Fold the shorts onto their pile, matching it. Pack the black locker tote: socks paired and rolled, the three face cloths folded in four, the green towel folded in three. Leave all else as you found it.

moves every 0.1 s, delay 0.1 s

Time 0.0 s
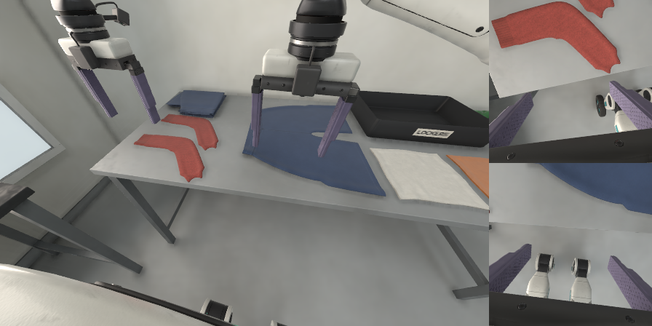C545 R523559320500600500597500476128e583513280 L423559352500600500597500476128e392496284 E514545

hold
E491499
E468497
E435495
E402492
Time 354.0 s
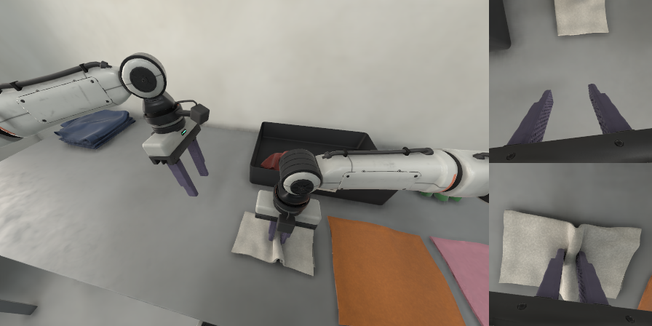C543 R522618299500600500598500479021e597543288 L469587322515599497479500402060e392534292 E506543

R501502500499500500492
hold
hold
hold
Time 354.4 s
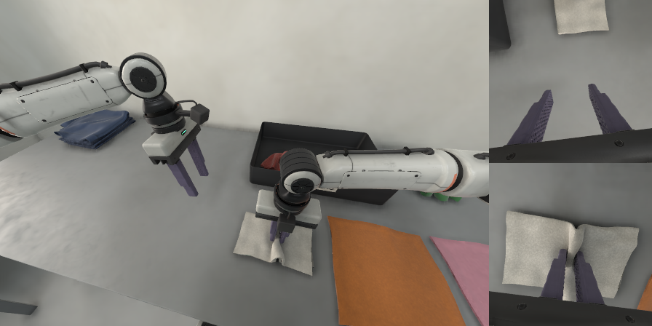C543 R522618299499600500598500479015e597543288 L469587322515599497479500402060e392534292 E506543

R500502500500500499493
R501502500500500499493
R501502500500501500495
R501502500500501500495
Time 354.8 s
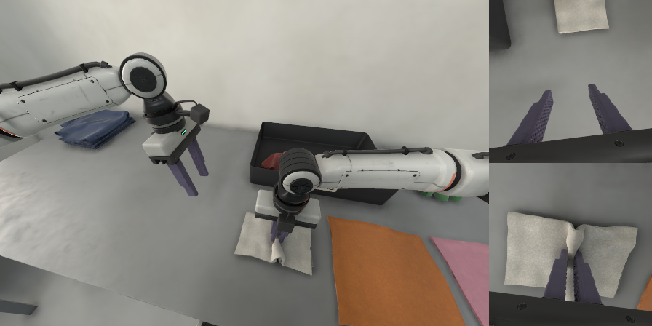C543 R523618299500600500598500479011e597543288 L469587322515599497479500402060e392534292 E506543

R501502500500500500495
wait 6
R500500500
R500496500
R501492500
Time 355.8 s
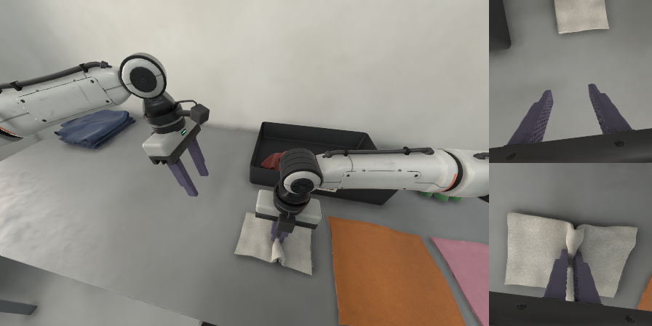C543 R522618299500600500598500479010e596542288 L469587322515599497479500402060e392534292 E506543

R501489500
R500487500
R499485500
R500485500
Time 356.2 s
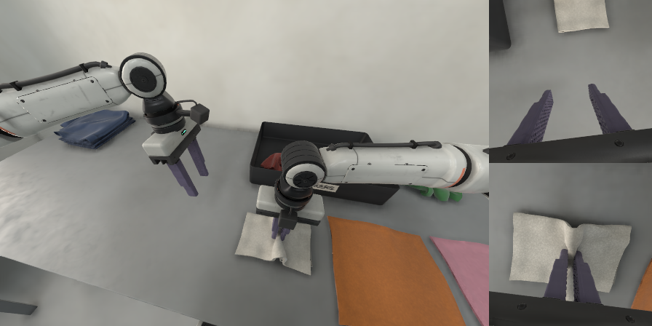C543 R523613299500600500598500479010e597540288 L469587322515599497479500402060e392534292 E506543

R500484500
R501483501
R502481502
R503478503
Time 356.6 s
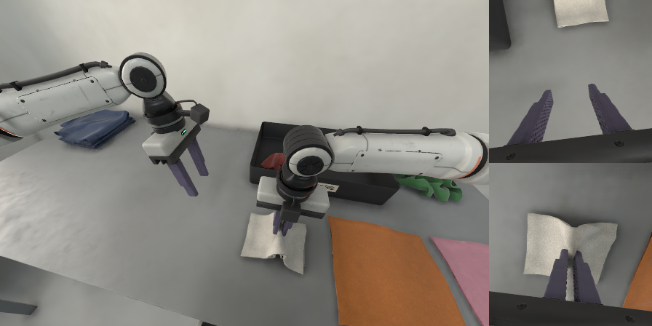C543 R523606299500600500598500479010e597537288 L469587322515599497479500402060e392534292 E506543

R504475503e503483497
R504474504e502482497
R505474504e502487497
R505475505
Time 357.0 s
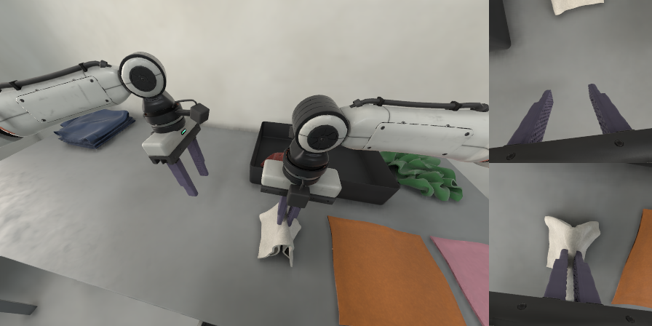C543 R525594301500600500598500479010e599529286 L469587322515599497479500402060e392534292 E506543

R505478505
R504481504
R503485503
R502489502
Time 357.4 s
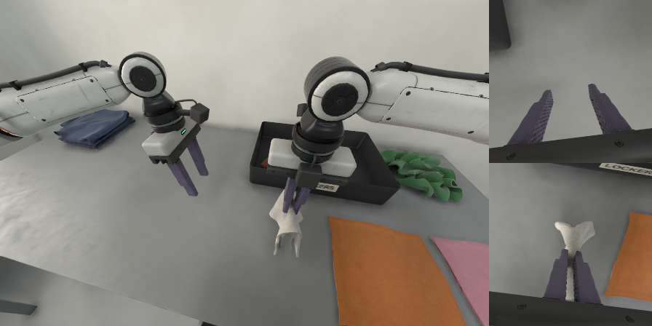C543 R526585302500600500598500479010e599526285 L469587322515599497479500402060e392534292 E506543

R501494501
hold
hold
R500500500
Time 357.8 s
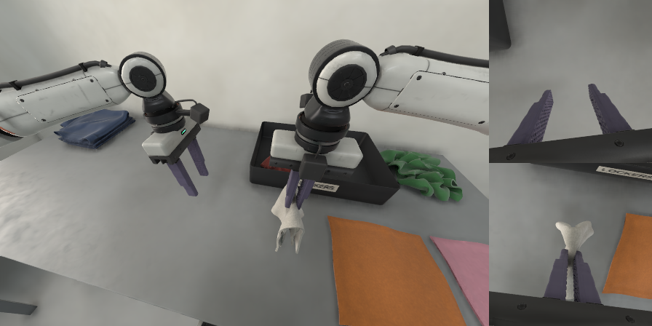C543 R527582303500600500598500479010e599525285 L469587322515599497479500402060e392534292 E506543

hold
hold
hold
hold
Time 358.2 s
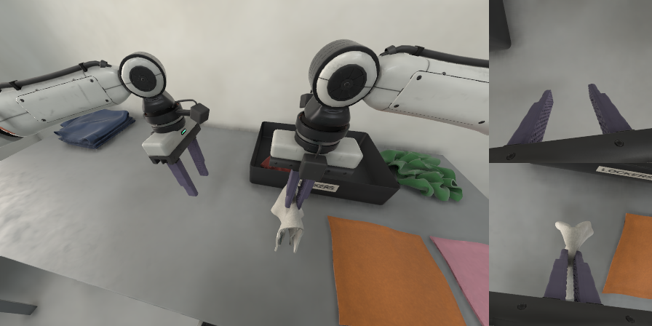C543 R527582303500600500598500479010e599525285 L469587322515599497479500402060e392534292 E506543

hold
hold
hold
hold
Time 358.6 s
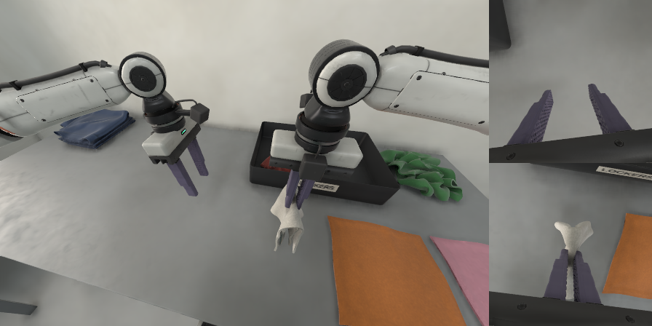C543 R527582303500600500598500479010e599525285 L469587322515599497479500402060e392534292 E506543

hold
hold
hold
hold
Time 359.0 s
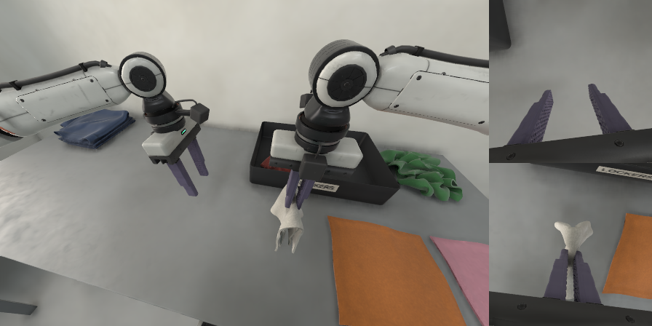C543 R527582303500600500598500479010e599525285 L469587322515599497479500402060e392534292 E506543

R504495501
R508489503
R513482506500500499500
R519477507499500498500
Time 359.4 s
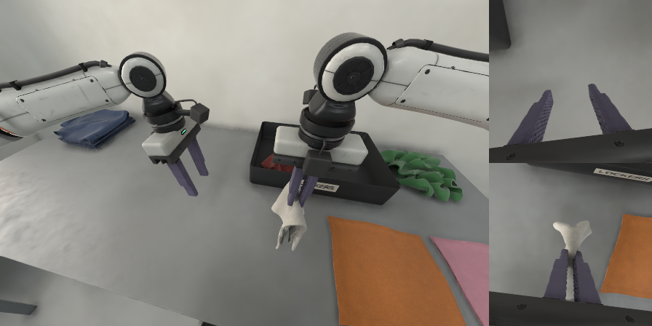C543 R529579304500600500598500479010e601523283 L469587322515599497479500402060e392534292 E506543

R523474509499500498500e509486490
R526475510500500498500e510478486
R527480511500500497500e509479486
R527485512500500497500e508482486
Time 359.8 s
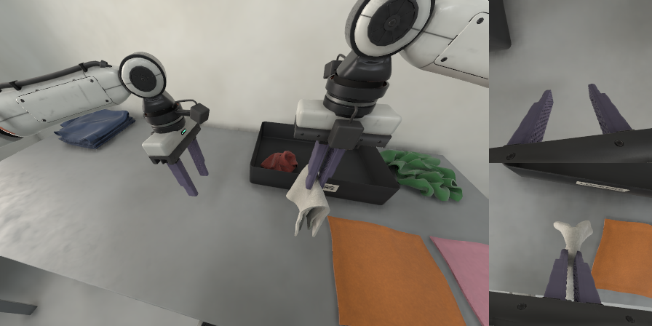C543 R540568308503600499598497479010e605516278 L469587322515599497479500402060e392534292 E506543

R528491514499500497500e508490489
R529496516e508498492
R532499519500500497500e507495491
R535498522500500496500e505494492
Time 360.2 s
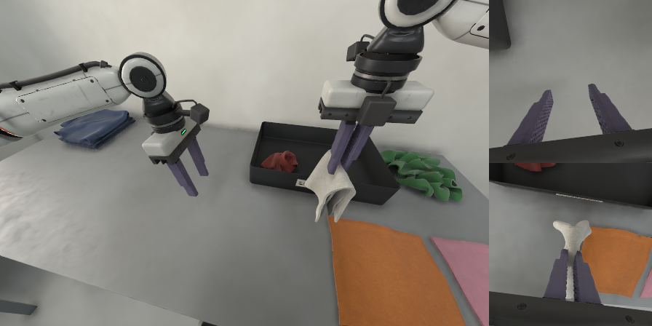C543 R553565315506600498598494479010e609512273 L468587322515599497479500402060e392534292 E506543

R537497524500500496500e504499496
R539499526500500497500e502497497
R540500527500500496500e499493497
R540498527500500496500e497496501
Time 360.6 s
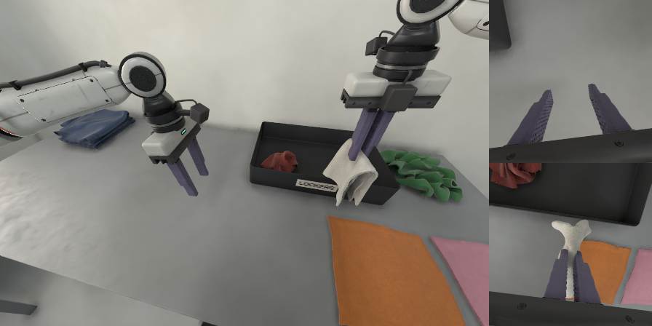C543 R569564326510599497597489479010e610511272 L468587322515599497479500402060e392534292 E506543

R539498527500500496500e495500505
R537500526500500496500e493501508
R534500524500500495500
R531499523500500495500
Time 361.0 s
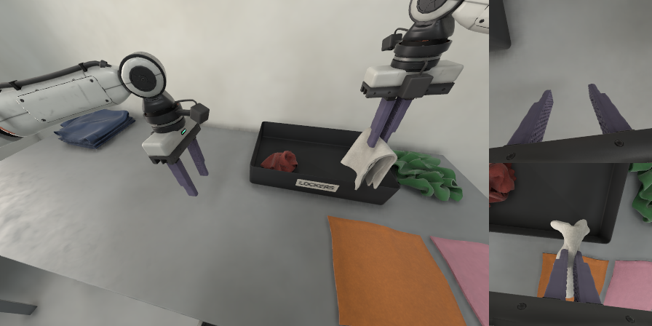C543 R586564338515599496597484479010e607511274 L468587322515599497479500402060e392534292 E506543

R527500519500500495500
R522501516500500495500
R518503514500500496500
R516506512500500496500
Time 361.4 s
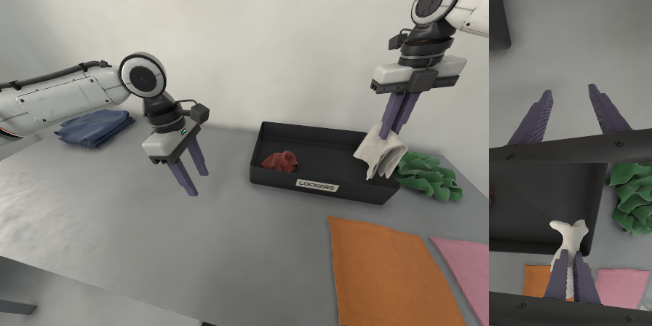C543 R598564345521598495595478479010e603512278 L468587322515599497479500402060e392534292 E506543

R515512510500500496500
R514516509500500496500
R513519508499500496500
R510521507499500496500
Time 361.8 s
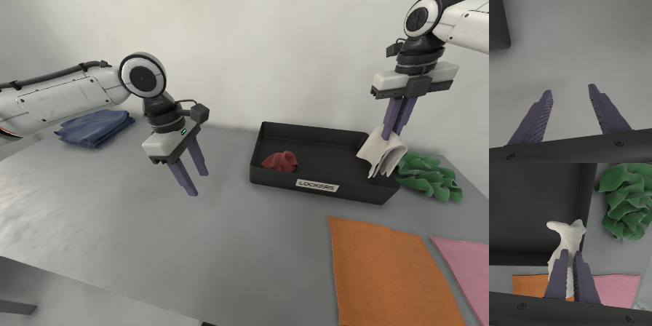C543 R604570350526596494594473479010e601516281 L469587322515599497479500402060e392534292 E506543

R507521505500500495500
R504520503500499496500e499504503
R502519501499500497500
R500518501500500497500
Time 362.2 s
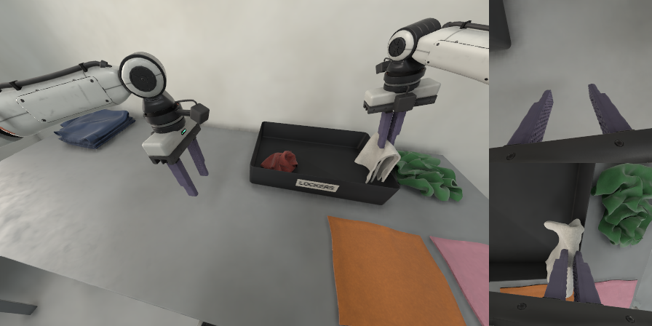C543 R607579352532595493592468480010e600519283 L469587322515599497479500402060e392534292 E506543

R499519501500500496500
R499518500499500497500
R497518500499500497500
R497517501500500497500
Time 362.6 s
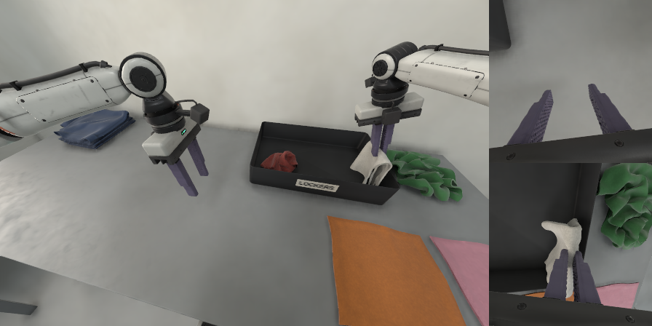C543 R607586352535593492591464480009e599522284 L469587322515599497479500402060e392534292 E506543

R495515501500500497500
R493514501499500497500
R491514502499500497500
R490513502499500497500
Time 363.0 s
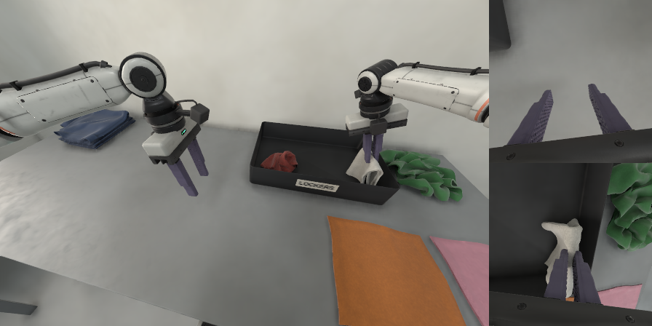C543 R604594352540591491589459480009e597526287 L468587322515599497479500402060e392534292 E506543

R487512503499500496500
R486513503
R485512503500500497500
R485511503500499497500
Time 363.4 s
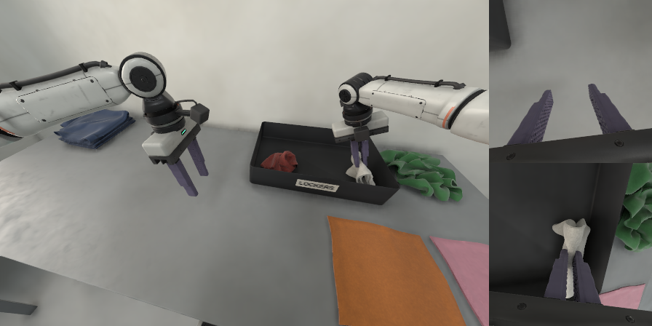C543 R599600354544589490587455481009e591529290 L469587322515599497479500402060e392534292 E506543

R485511503
R486510503500500498500
R486510503499500498500
R486510503499500498500e482503506
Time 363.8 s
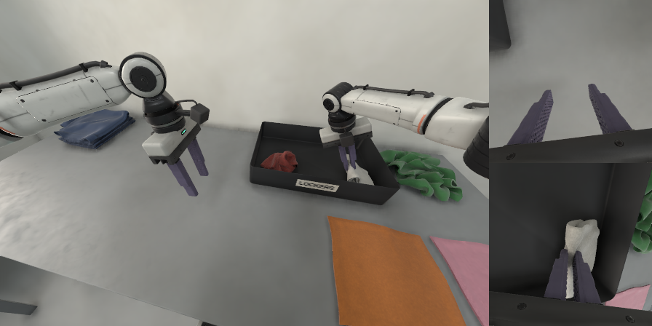C543 R592605355547588490586452481009e585533293 L468587322515599497479500402060e392534292 E506543

R485510503500500498500e483504506
R484509503
R483510503500500499500
R484510504500500498500
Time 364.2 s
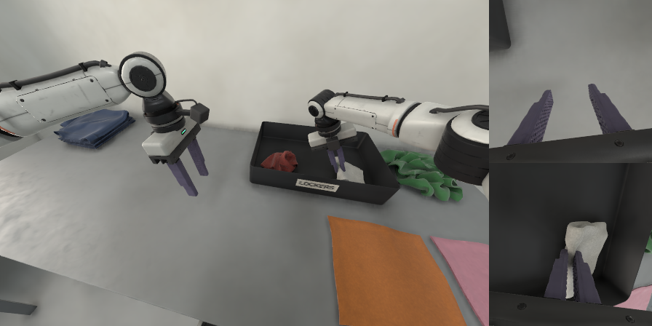C543 R586608356549587490585450482009e580534294 L469587322515599497479500402060e392534292 E506543

R484509503
R486508503500500499500
R488506503500500499500
R490506502
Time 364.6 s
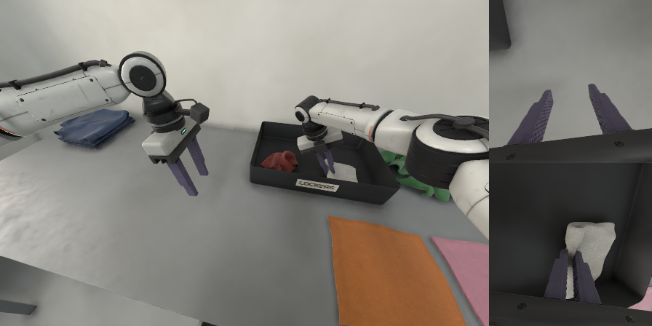C543 R578613358550586489584449481009e570539297 L469587322515599497479500402060e392534292 E506543

R493504502500500499500
R495502501
R498501500
hold
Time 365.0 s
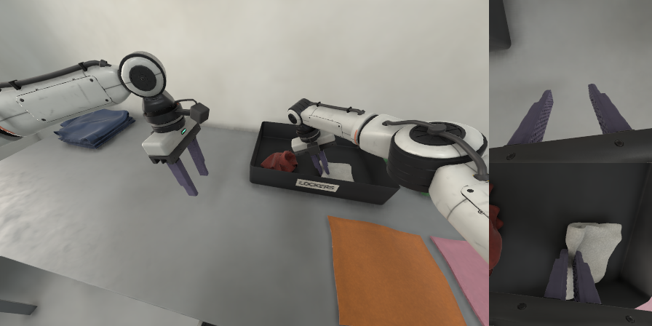C543 R575614358551585489583448481009e567540297 L469587322515599497479500402060e392534292 E506543

R500501500
hold
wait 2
R499500500500500500515
R498500501500500500517
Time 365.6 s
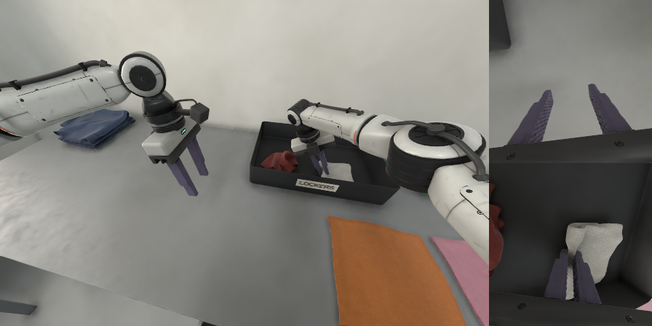C543 R575614358551585489583448481009e567541297 L469587322515599497479500402060e392534292 E506543

R498499501
R498499500499500500525
R499498500
R499498500500500500504
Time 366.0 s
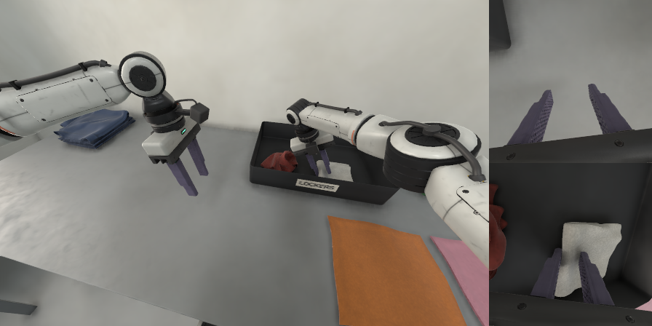C543 R574614358551585488583448482034e565541297 L468587322515599497479500402060e392534292 E506543

R499497500
R499496500
R497495501
R496495501
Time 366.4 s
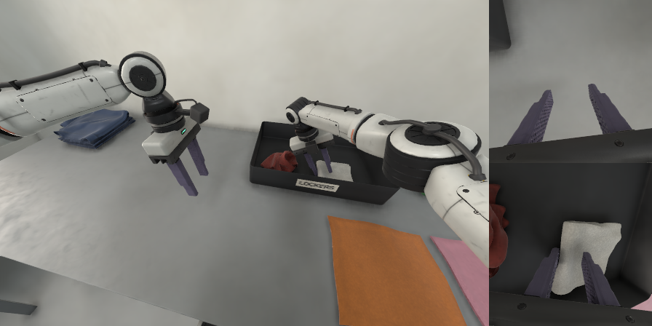C543 R574613358551585489583448482038e565540297 L469587322515599497479500402060e392534292 E506543

R495493501500500501500
R494491501501500503500
R493489501501500503500
R494488501501500503500
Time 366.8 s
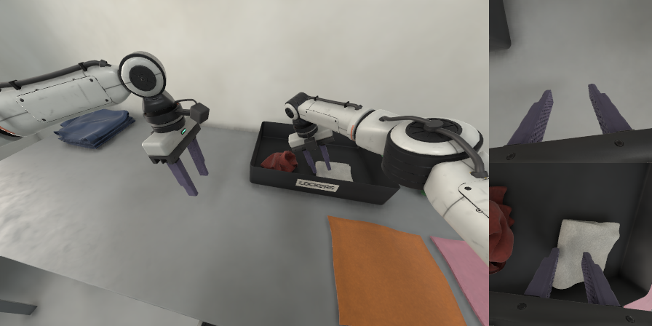C543 R572610359549586489584450481038e565538297 L469587322515599497479500402060e392534292 E506543

R495488500501500503500
R497487499501500504504
R497484498501500505500
R499480497501500506507
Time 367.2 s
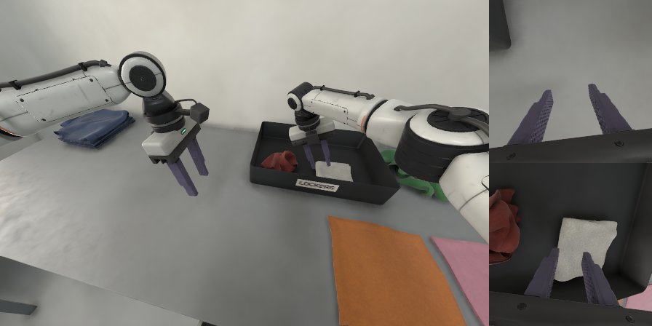C543 R569603359544589491587455481038e570533296 L469587322515599497479500402060e392534292 E506543

R499476497502500507500
R499475496503500508507
R499475495503500508500
R499476495502500507500
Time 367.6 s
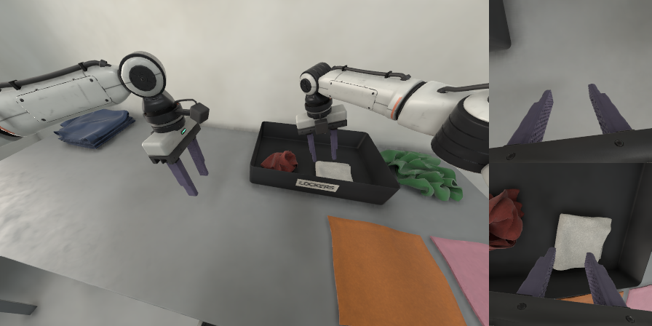C543 R569593357534594495592466479049e581526293 L469587322515599497479500402060e392534292 E506543

R499482496501500505500
R499489497501500504500
R499494499
hold
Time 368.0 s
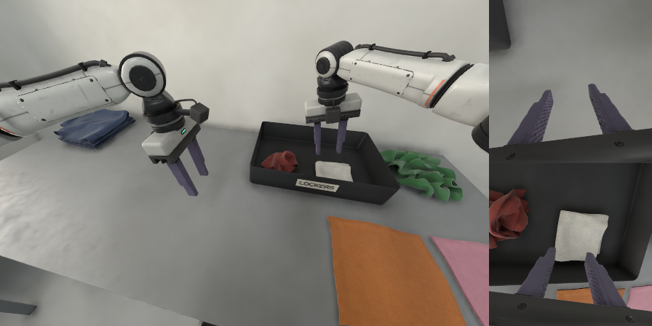C543 R568586356527596497594473479049e585523291 L469587322515599497479500402060e392534292 E506543

hold
hold
hold
hold
R499500498500498500500e503496498
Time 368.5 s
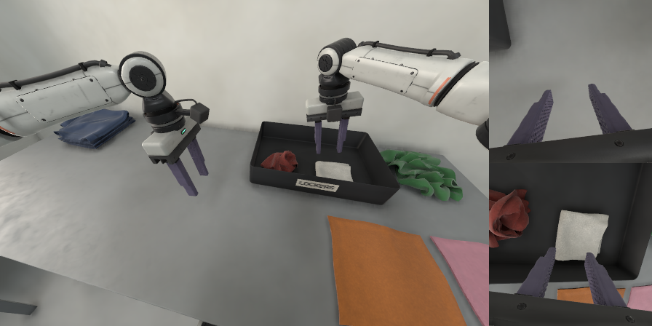C543 R568585356527596497594473479049e585523291 L468587322515599497479500402060e392534292 E506543

R498499495499495501503e506494496 L500500499
R496497491498492503500 L499500497
R494496487498490503500 L497500497500499501500
R492496484498488504500 L497499497
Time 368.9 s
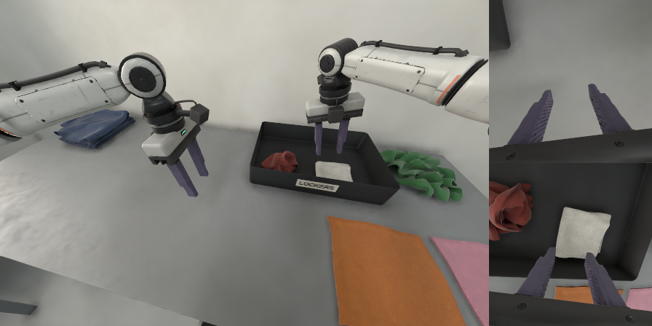C543 R567585353524597498596475488052e589521289 L468587321515599497479500402060e392534292 E506543

R490496482497486504500 L497500496500499501500
R489496480497485504500 L496500495
R489496480497485504503 L495500494500499501500
R489497480497485504500 L495499493501499502500
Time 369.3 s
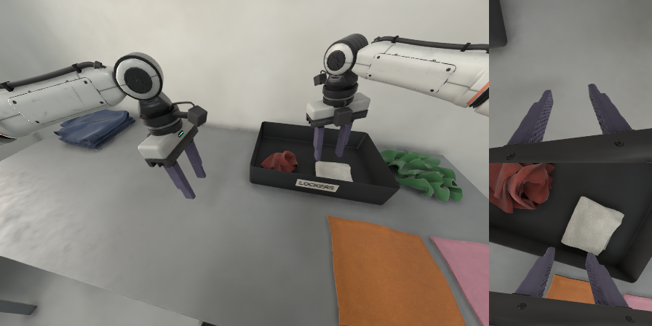C543 R563583344519598499598481510055e597520285 L466587319513599497481500402060e390534290 E506543

R488498481497485504500 L495499493501499502500
R487499482498485503500 L494500493500499502500
R485500482498485503500 L494500492
R482501481497485503500e504499497 L494499492500499501500
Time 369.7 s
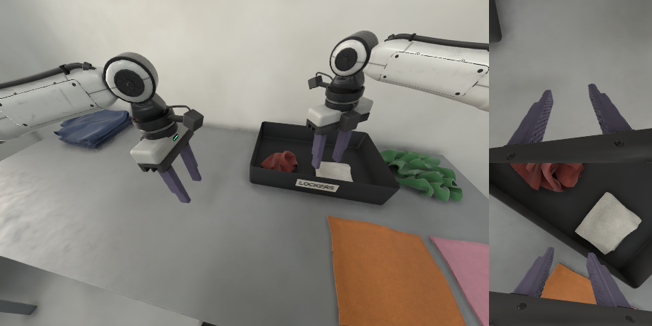C543 R557582336514599500593486533055e601521283 L464587316510599498482500402060e389533289 E506543

R479502479497484503503e501498499 L493499492500498502500
R476501479498484502500 L493500491500498502500
R474501478498485502500 L493500491500499502500
R472502478498485503500 L493499492500499502500
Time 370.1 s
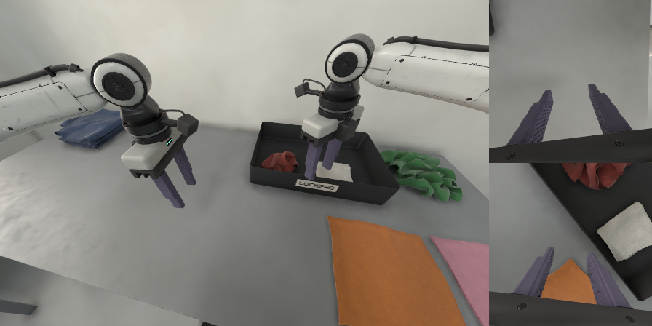C543 R547583327511599500583491555055e601520283 L461587312508600499485500401060e386533287 E506543

R471503478499485503500 L494499491500499502500
R470502477499485503500 L494500491500499502500
R469502477498484503500 L493500492500499502500
R468503478498484502500e487498507 L493500492500498502500
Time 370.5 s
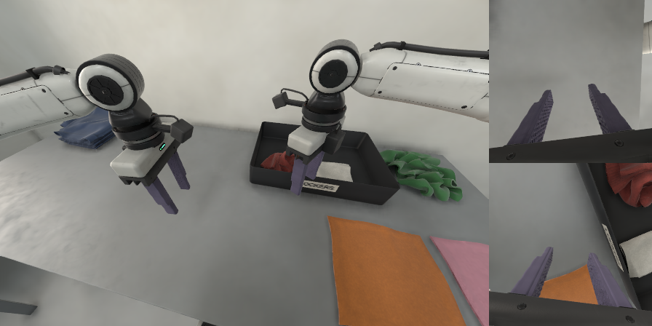C543 R534584317507600500568495574058e597521285 L458587308505600499486500401060e385533285 E506543

R469503479499485502500 L494500492
R470502480499485502500 L495499493500499501500e496494495
R470502480499485503500 L495499493500499502500e496495496
R472502482499484502500 L495500493500499502500
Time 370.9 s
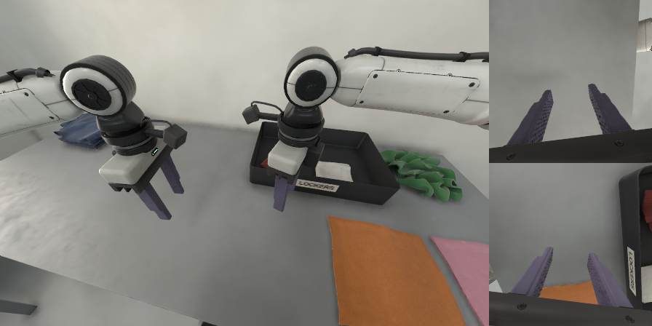C543 R521585307504600500548498588058e590521289 L456586305503600500489500401060e383531283 E506543

R474502483500484502500 L495500494500499501500
R477502485500485502500 L496499495500499501500
R480502487500485502500 L497499495
R483501489500487501500 L497500496500500501500
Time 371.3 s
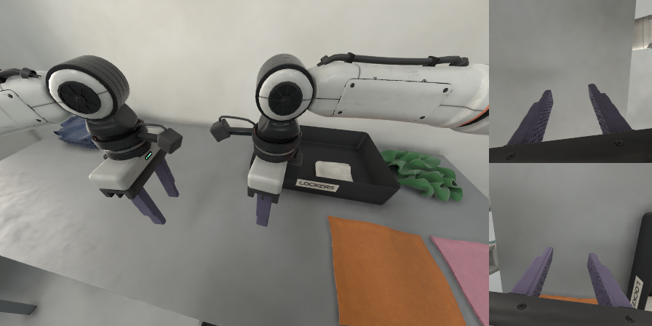C543 R510586300501600500526499597058e583521292 L454586302501600500490500400060e382531282 E506543

R485501491500489501500 L497500497
R490501494499492501500 L498500498501499501500
R494501497499494501500 L499500499
L500500500500500500500
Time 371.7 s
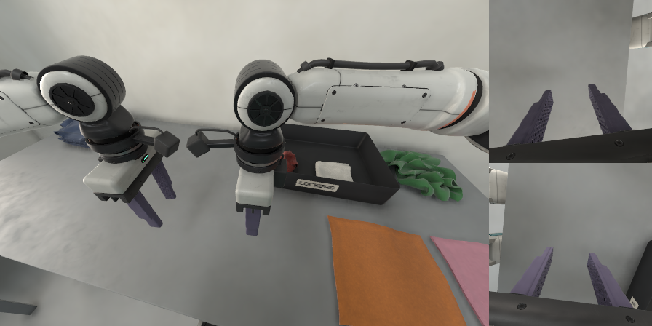C543 R504586296500600500511500599058e579522293 L453586301500600501491501400060e382531282 E506543

L500500500
hold
hold
B496500500
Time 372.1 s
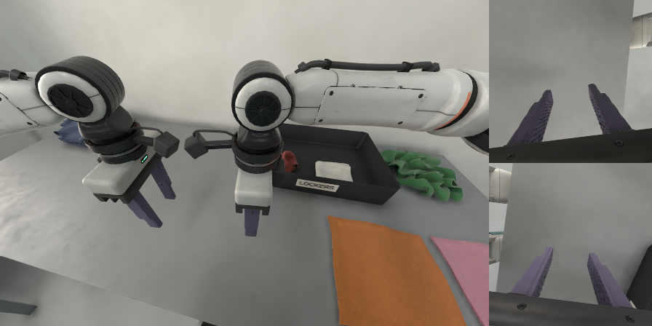C543 R504586296499600500509500600058e579522293 L453586301500600500491500400060e381531281 E506543

B485500500
B470500500
B456500500
B448500500
